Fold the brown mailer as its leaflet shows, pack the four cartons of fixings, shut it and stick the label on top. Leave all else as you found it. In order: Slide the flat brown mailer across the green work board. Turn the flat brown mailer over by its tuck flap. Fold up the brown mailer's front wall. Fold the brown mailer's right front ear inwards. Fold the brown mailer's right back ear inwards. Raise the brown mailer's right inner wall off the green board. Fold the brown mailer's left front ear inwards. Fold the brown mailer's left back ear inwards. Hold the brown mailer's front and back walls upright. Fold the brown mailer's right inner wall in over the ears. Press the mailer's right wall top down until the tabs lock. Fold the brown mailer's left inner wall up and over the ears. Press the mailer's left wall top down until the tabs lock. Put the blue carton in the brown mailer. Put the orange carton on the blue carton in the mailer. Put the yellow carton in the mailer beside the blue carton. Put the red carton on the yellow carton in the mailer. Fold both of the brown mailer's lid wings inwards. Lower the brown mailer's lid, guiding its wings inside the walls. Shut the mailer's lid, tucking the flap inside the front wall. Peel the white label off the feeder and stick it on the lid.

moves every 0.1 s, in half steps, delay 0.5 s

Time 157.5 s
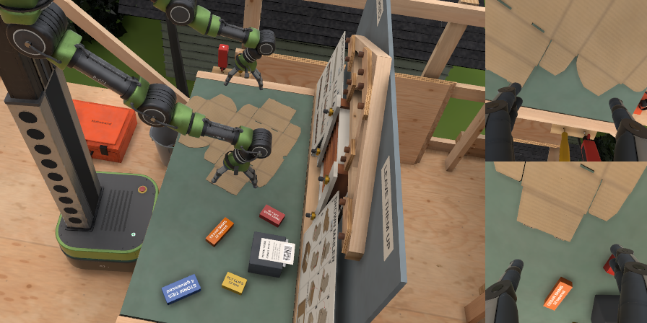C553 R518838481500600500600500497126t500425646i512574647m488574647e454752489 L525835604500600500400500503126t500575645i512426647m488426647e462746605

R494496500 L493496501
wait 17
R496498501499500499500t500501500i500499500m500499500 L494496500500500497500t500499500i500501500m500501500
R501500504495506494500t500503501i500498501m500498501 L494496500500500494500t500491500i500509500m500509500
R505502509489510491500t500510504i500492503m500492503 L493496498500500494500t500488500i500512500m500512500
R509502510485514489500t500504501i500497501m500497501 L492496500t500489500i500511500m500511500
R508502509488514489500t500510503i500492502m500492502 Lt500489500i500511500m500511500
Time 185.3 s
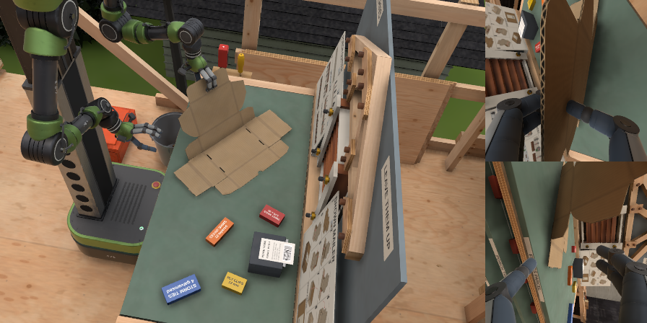C553 R442839523595526485526403495090t500446645i512553647m488553647e377767457 L493809567543570443457571556000t500508628i512492630m488493630e399782618

L565498530501556499500
L569498526501558499500
L571494522500560500500
L573492515501560499500
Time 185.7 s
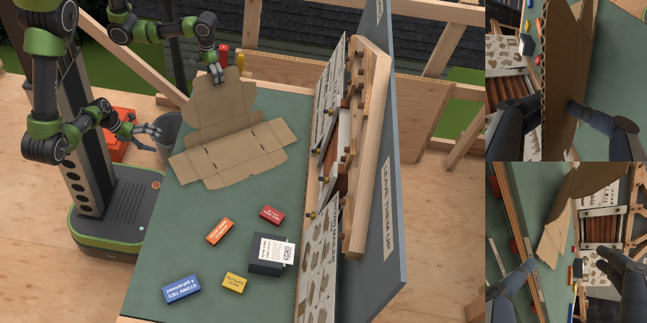C553 R442839523595526485526403496090t500446645i512553647m488553647e377767457 L501809573528570434472572564000t500508628i512492630m488493629e409782615

L576484510504564499500
L581478503509566498500
L585468496514568495500
L581462486517568492500
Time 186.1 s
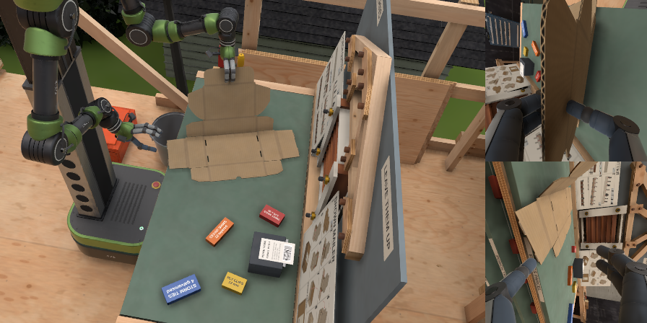C553 R442839523595526485526403496090t500446645i512553647m488553647e377767457 L514809578500570428499572570000t500508628i512492630m488493629e428779614

L567448464519566488500
L546436440521562484500
L517422417524560479500
L493414402525560474500
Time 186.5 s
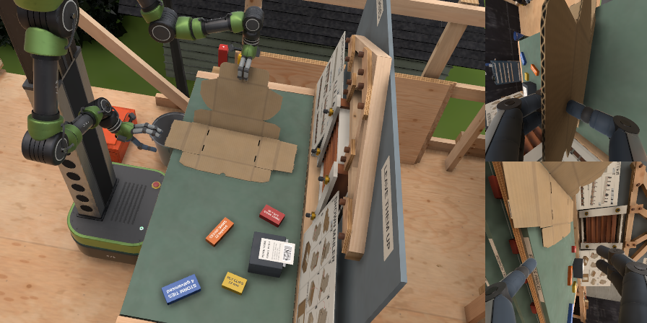C553 R442839524595526485526403496090t500446645i512553647m488553647e377767457 L526806578477573435524569569000t500508628i512492630m488493629e450770611

L467412400526558469500
L447414405526556463500
L427420415525552459500
L412424426524552455500
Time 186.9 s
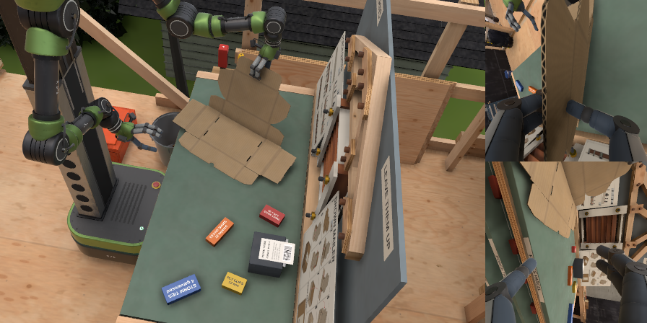C553 R442839523595526485526403496090t500446645i512553647m488553647e377767457 L535795568462584461559555559000t500508628i512492630m488493629e464759602

L405434442518548454500t500490494i500510494
L403442458515542457500
L394448472512538457500
L383450481509538457500
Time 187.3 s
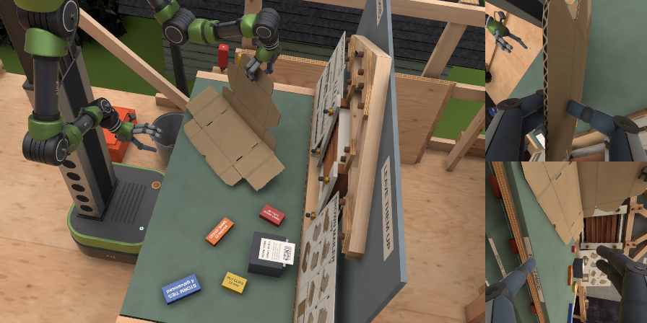C553 R442839523595526485526403495090t500446645i512553647m488553647e377767457 L528782554471594484583533544000t500508628i512492630m488493629e459760590

L370454493505536458500
L368456503504532459500
L396456513501530462500
L432452520501530462500
